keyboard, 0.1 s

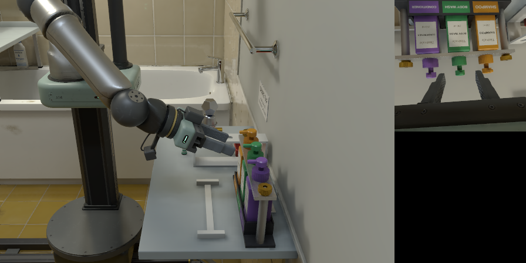R 64 389 741, 89 43 14, -16 0 99, 54. Camera 572, 0 44 90, 100 0 0

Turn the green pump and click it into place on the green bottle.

> a15 r13 j3
